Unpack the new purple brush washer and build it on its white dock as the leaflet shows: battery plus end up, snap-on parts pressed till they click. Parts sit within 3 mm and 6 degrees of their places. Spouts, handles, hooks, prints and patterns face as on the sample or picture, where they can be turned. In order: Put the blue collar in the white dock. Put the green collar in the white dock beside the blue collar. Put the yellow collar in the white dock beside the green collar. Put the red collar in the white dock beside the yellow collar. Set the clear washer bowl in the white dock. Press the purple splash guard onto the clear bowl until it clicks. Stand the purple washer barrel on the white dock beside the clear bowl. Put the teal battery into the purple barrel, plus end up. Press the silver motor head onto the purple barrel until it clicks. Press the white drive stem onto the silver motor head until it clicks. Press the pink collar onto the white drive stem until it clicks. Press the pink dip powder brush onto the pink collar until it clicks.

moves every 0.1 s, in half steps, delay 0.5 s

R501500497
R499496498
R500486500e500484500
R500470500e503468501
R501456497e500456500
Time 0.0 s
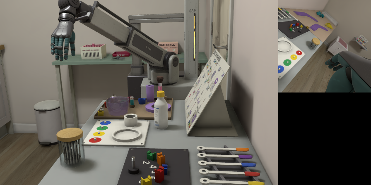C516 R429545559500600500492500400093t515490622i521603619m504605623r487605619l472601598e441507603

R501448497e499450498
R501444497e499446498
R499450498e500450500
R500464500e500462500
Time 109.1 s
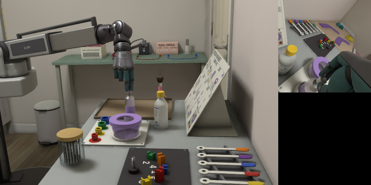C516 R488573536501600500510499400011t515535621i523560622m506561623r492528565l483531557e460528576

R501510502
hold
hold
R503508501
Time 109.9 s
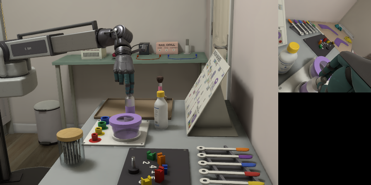C516 R488577537500600496510496401011t515534621i523560622m507561623r492529564l483531556e460532578

Rt503526487m499486494
hold
hold
hold
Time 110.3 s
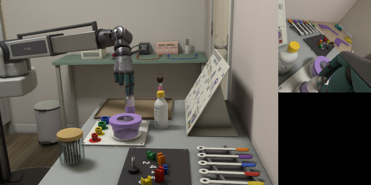C516 R488578537501600495510495401010t515535621i523560622m507561622r492529564l483531556e460533578

R502500499t502519492i498490497m499489495
R502492499t500507498i499497500m500496499r500500499
R502490499t500499500i500501500m500501500r500500501
Rr499500500
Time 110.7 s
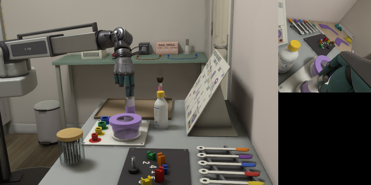C516 R488579537500600495510495401010t516536620i524560622m507561622r492529564l483531556e460534578

R501494502t500500499m500501499r500500499
R501494502t500500499i500501499r500500499
R501490502t500498500i500503500m500502500
R501486502t500493500i500509500m500506500r500500503l500499503
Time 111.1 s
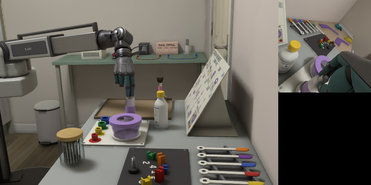C516 R488578536500600496510496401012t516535621i524562623m506562623r492529564l483531556e460533578

R501480502t500488501i500511500m500510500l499500505
R502474503i500510500m500509500r499502509l499501510
R500460512500496500500t499493501i500505500l500501509
R500454526500488500500r499501504l500500503
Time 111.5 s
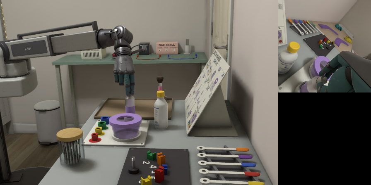C516 R488577536500600496510496401016t516533621i524563623m506564622r492529565l483531556e460532578

R498474552500478500500r500501503l500500504
R497502573500470500500r500501503
R497524583503466501500l500502505
R498536585503464501500r500501502l500501502
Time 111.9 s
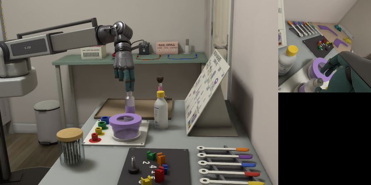C516 R488571537500600496511496401038t515521622i524574623m506574623r492530573l482531565e460526579

R497542583501464502500l500501502
R497542583501464502500
R497542583503466501500
R497542583503466501500
